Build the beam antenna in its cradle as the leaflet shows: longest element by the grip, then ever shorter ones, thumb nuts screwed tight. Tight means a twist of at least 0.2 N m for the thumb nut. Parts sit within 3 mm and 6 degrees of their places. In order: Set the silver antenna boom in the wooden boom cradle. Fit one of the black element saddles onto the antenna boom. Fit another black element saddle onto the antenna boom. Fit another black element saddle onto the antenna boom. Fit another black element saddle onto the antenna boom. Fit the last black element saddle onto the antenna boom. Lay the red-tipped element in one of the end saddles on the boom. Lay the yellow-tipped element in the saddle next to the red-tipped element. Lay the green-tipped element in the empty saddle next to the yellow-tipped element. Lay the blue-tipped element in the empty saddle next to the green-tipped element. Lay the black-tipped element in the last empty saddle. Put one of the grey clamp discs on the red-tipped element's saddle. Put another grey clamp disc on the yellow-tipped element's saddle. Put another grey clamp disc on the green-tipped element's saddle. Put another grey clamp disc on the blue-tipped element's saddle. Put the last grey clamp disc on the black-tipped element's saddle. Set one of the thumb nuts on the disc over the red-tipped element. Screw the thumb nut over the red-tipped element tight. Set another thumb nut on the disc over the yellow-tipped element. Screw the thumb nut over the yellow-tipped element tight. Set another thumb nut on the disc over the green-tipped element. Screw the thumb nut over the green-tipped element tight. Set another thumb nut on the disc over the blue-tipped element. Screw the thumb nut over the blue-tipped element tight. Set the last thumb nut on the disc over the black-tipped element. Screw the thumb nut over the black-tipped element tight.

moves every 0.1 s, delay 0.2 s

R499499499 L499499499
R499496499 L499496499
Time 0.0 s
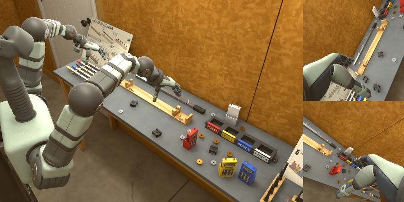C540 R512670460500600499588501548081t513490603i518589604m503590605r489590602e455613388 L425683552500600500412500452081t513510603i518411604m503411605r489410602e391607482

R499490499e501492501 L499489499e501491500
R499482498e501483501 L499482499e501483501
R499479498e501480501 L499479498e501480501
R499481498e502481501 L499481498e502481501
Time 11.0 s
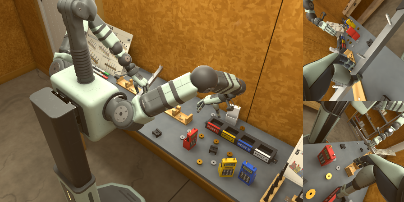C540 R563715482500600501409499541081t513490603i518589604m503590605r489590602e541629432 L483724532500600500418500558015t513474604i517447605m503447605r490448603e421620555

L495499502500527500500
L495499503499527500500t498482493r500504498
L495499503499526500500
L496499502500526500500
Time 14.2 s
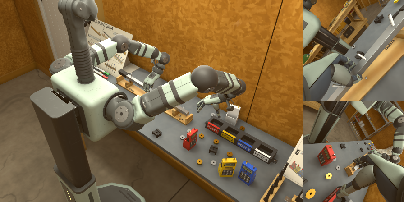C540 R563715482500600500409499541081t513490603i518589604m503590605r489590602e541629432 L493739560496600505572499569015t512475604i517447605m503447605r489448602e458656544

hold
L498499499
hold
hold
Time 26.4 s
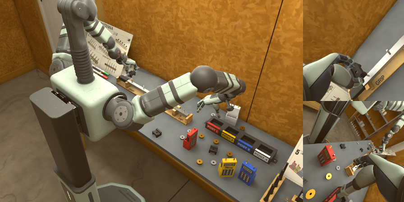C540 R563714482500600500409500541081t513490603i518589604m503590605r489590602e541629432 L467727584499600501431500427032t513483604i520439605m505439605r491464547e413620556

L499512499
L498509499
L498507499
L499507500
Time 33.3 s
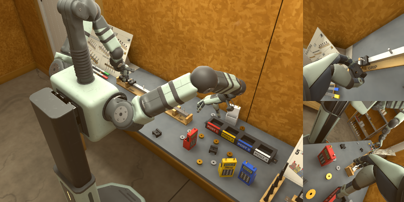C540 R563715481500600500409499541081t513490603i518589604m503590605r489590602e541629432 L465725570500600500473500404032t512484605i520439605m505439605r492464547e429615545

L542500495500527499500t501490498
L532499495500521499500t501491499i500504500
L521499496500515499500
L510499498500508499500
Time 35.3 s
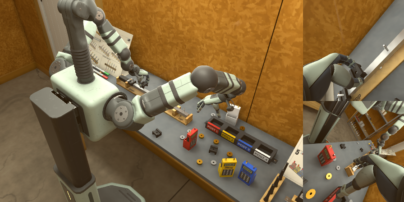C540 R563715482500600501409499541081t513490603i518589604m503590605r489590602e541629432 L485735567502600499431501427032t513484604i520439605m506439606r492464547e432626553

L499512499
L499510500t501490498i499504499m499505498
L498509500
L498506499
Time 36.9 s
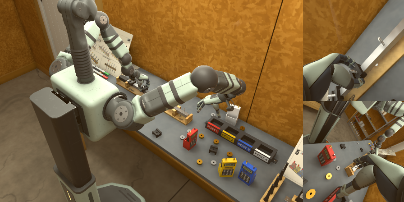C540 R563715482500600500409499541081t513490603i518589604m503590605r489590602e541629432 L486741567502600499431501427036t512486604i520437605m505437605r492464547e435631555

L497475497500499500500i500496500r500502505
L496472495500497500500t500501500r500502506
L489477486500491501500r500501504
L479487472500482501500i500499500r500501503
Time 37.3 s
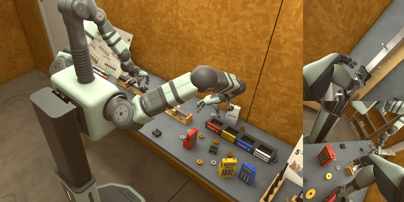C540 R563715482500600500409499541081t513490603i518589604m503590605r489590602e541629432 L485732566502600499433501426046t512490604i520432605m505431605r492466552e432623551

L474502466500477501500r500500502
L475519468501477502500
L480527474500481502500
L485524481500487500500
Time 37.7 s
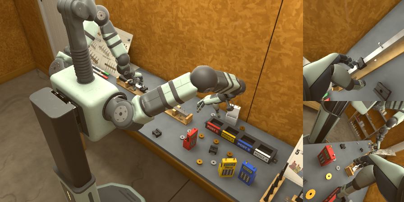C540 R563714481500600501409499541081t513490603i518589604m503590605r489590602e541629432 L475733553500600500459500409046t512490604i520432605m505431605r492466555e445621538

L489516489500492500500
hold
L498501499500499500500
hold
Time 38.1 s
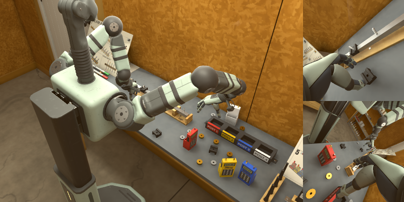C540 R563715482500600500409499541081t513490603i518589604m503590605r489590602e541629432 L471740548500600500471500404046t512490604i520432605m505431605r492466555e454628533

hold
L499511499e505513506
L499522499e509526512
L499523500e507528515
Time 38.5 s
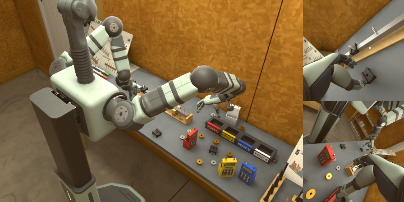C540 R563715481500600501409499541081t513490603i518589604m503590605r489590602e541629432 L471744547499600500471500404046t512490604i520432605m505431605r492466555e455631533

L498520501e506524510
L498515500e505518505
L498511499t500498500i500502500m500502500e504512502
L499506499t500495500i500505500m500505500
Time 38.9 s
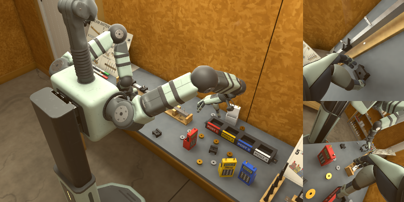C540 R563715482500600500409499541081t513490603i518589604m503590605r489590602e541629432 L471751548500600500472500404046t512490604i520432605m505431605r492466555e458641537

L499502500t500495500m500505500
Lt500495500i500505500m500505500
Lt500496500i500505500m500505500
Lt500496500
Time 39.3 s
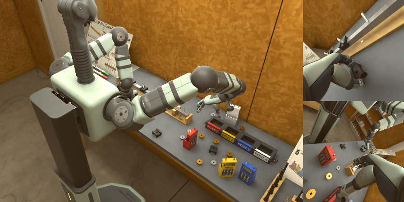C540 R563715482500600501409499541081t513490603i518589604m503590605r489590602e541629432 L471753548500600500472500404035t512485604i520437605m505437605r492466555e459643537

Lt501489498i499505499m500505498r500500499
Lt502477494i499509498m500510496r500500497
Lt502474492i498511497m500511496
L499498499t502479494i499509498m500509497
L499490500t501480495i499510498m499510497r500500498
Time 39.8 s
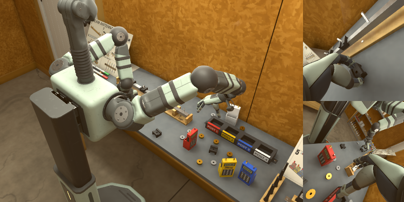C540 R563715482500600501409499541081t513490603i518589604m503590605r489590602e541629432 L471753548500600500472500404031t513483604i520439605m505439605r492466554e459643537

L501481500500501500500t501483496r500500498
L509473500500504500500t501485497i499508499m500508498r500500498
L517469501500507500500t501487498i499507499m500507499r500500498
L522465502500509500500t501489498i500505499m500506499r500500498
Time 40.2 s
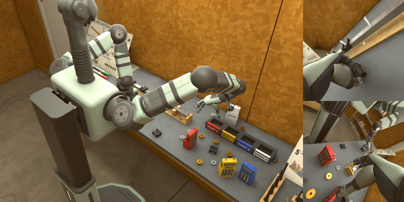C540 R563715482500600500409499541081t513490603i518589604m503590605r489590602e541629432 L473745548500600500469500405031t513483604i520439605m505439605r492466551e455635537

L526463502500511500500t501491498m500505499r500499498
L530466503500513499500t500492499i500503500m500504499r500499498
L533472503499514499500t500493499m500503499
L537481503499515500500t500492499r500499499
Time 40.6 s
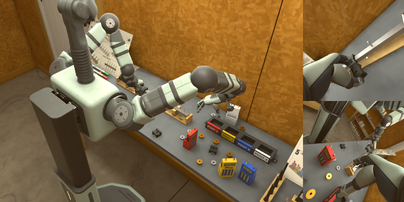C540 R563715482500600500409499541081t513490603i518589604m503590605r489590602e541629432 L483732548500600500456500410032t513484604i520439605m505439605r492465549e446622537

L538490504500516500500
L531496503500514500500t500493499
L521499502500510499500
L509500501t501494499r500500501
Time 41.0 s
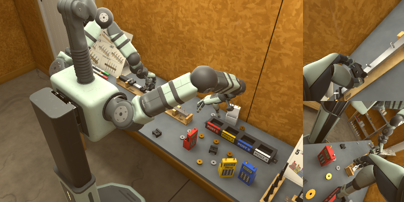C540 R563715482500600500409499541081t513490603i518589604m503590605r489590602e541629432 L500725550500600500437500423032t512483605i520439606m505439605r492464547e444622539

L501499500
hold
hold
Lt500492499
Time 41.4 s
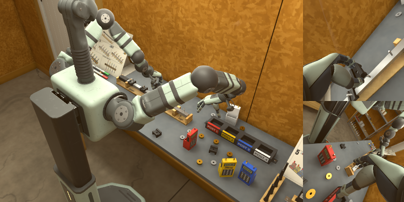C540 R563715482500600501409500541081t513490603i518589604m503590605r489590602e541629432 L504725550500600500432500427033t513484605i520439606m505439605r492464548e444622539

hold
L498502500499500499500m500504499
L497505499498500498500
L497509499498501497500
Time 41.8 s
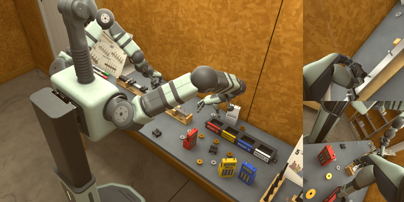C540 R563715482500600501409499541081t513490603i518589604m503590605r489590602e541629432 L504725550501600499432500427032t512484605i520439606m505439605r492464548e444623540

L498513500
L498514501
L498512500
L499509499t500494499m500503499
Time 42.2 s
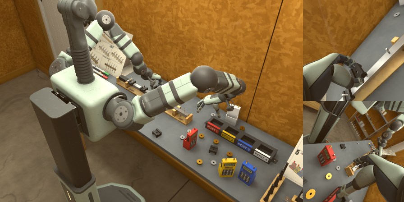C540 R563715482500600500409499541081t513490603i518589604m503590605r489590602e541629432 L503731550503600497431500427032t512484605i520439606m505439605r492464548e445626542

L499507499
L498508500
L498510500t501493499
L498511500
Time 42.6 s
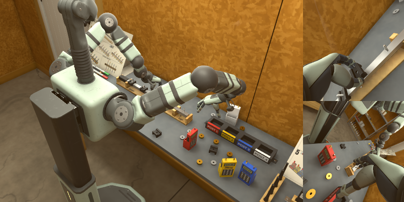C540 R563715482500600501409499541081t513490603i518589604m503590605r489590602e541629432 L504735550503600497431500427033t512484605i520439606m506439605r492464548e447629543

L498511500t501492499
L499510500
L499509500
L498506500i500504499
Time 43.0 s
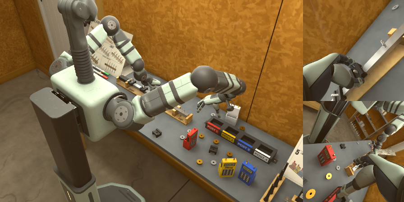C540 R563715482500600501409499541081t513490603i518589604m503590605r489590602e541629432 L504740550503600497431500427032t513484605i520439606m506439605r492464548e450633543

hold
hold
hold
Li499504499m499504499
Lt501492498r500500499
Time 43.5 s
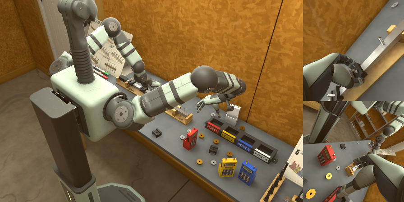C540 R563715482500600501409499541081t513490603i518589604m503590605r489590602e541629432 L503742550503600497431500427032t513483605i521439605m506439605r492464548e450634544

Rr500499500
Ri501500500m501500500r500483501
Ri502500500r501456489
Rm502500500r502447464
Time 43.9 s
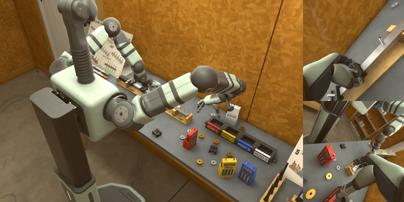C540 R563715482500600500409499541081t513490603i518589604m504590605r490580603e541629432 L503742550503600497431500427032t513483604i520439605m505439605r492464547e450634544

Rr502464455 L499500499
Rr501487466
hold
Rr500500495
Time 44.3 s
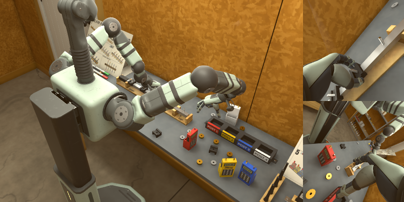C540 R563715482500600500409499541081t513490603i520589604m505590605r491534561e541629432 L504742550503600497431500427032t513483604i520439605m505439605r492464547e450635543

R500501499t500502500i500496501m500498500 Lt500494500i500503500m500503500
R507510497t500505501i500492501m500495500 L498499500t500498500i500501500m500501500
R516521493t500508501i500490501m500492500 L499498500t500501500i500499500m500499500
R520532485t500509501i500489500m500490500
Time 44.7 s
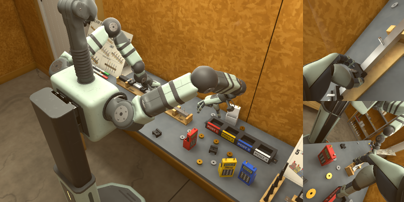C540 R565717481500600501409499541081t513492604i520585605m505588605r491534556e542631433 L503741550503600497431500427033t513484604i520438605m505438606r492464547e450634543

R519538476t500511500i500490500m500489500 Lt500501500i500499500m500499500
R511537466t500511500i500491500m500489500 Lt500501500i500499500m500499500
R501533462t500506500i500496500m500495500 L498497500t500503500i500497500m500497500
R495525466500500499500t500505500i500497500m500495500 L497487500t500505500i500495500m500494500r500501502
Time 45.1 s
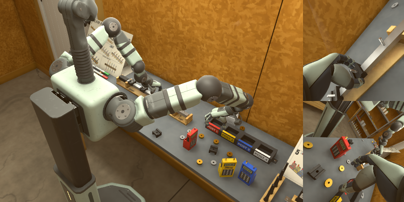C540 R573734469499600501409499541054t513506604i520571606m505573605r491534556e547642432 L504741550503600497431500427036t513486604i520437605m505437605r492464547e450634543

R494517474t500503500i500499500m500499500 L497478500t500504500i500495500r500501504
R496508487t500512499i500495499m500494499r500500498 L494474503r500502505e486483502
R498502496t500502500i500499500m500498500r501500500 L488476509r500501505e481484507
Rt500506500i500497500m500496500r500500499 L475485519r500501504e474487514
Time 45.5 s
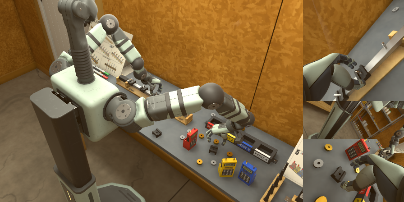C540 R572741460500600501409499541046t513510604i519568605m505570605r491534555e548645429 L503733550503600498431501427045t513490604i520432605m505432605r492466551e446628543

Rt500496500i500502500m500500501r500500501 L463493528500500501500e467492521
Rt500497500 L457496532
Rm500501500 L456496533t500498500i500502500m501502500r500500501
L457497532t500494500i500505500m501505500
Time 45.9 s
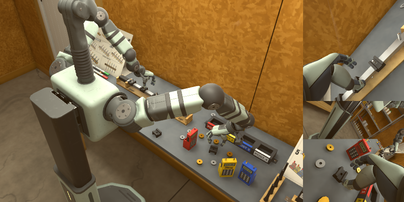C540 R572741460500600500409500541044t513512604i520568605m505568606r492534555e548645429 L489729562502600498431500427046t513490604i520432605m505431605r492467555e431623552

L457497532t500491500i500509500m500509500
L457496532t500489500i500510500m500511500
L457496533501500501500t500496500i500502500m500502500
L457497533t501486497i499507499m500507498r500499498
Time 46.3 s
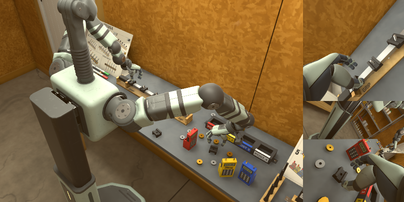C540 R572741460500600501409500541045t513510604i520569605m505568605r492534555e548645429 L470727576502600498431500427030t513482604i520440605m505440606r492467555e409623560

L457498533t500501500i500503500m500503500r500499500
L457499533t500499500e453510502
L457501533t500493499i500505499m500504499r500501500e458513500
L457504532t500501501i500501500m499500500r500501501e464514499
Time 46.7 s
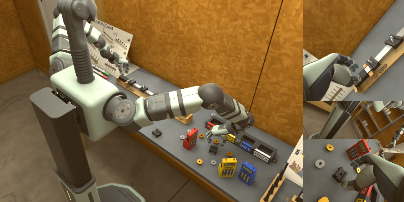C540 R572741460500600500409500541045t513510604i520569605m505568605r492534555e548645429 L449727593502600499431500427020t513477604i520444605m505444605r492466555e387626561

L458506532t500501501i500499500m500499500e470514499
L458508532501500501500e475514499
L458508532e480514499
L458508532e484514500
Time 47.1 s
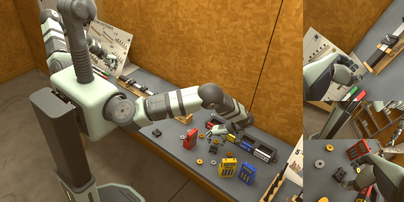C540 R571741460500600500409500541045t513510604i520569605m505568605r492534555e548645429 L430730608501600499431500427020t513476605i520444605m505444605r492467556e372632561

L458508532e487515501
L458508532e489516502
L458508532501499501500e492517504
L458508531
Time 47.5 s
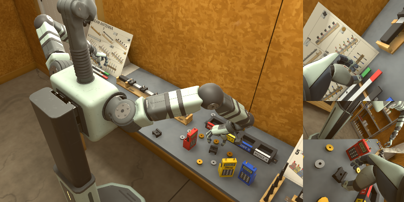C540 R571741460500600500409500541045t513510604i520569605m505568605r492534555e548645429 L412734623501600499431500427020t513477605i520444605m505444605r492467556e366638561

L460508530
L467506525
L476504517
L487501508
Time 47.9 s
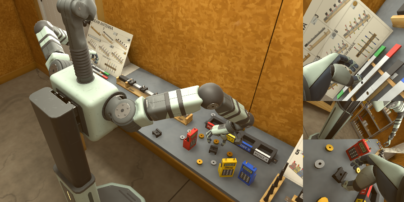C540 R571741460500600500409500541045t513510604i520569605m505568605r492534555e548645429 L397737635500600500432500427020t513477605i520444605m505444605r492467556e364647563

hold
hold
hold
hold
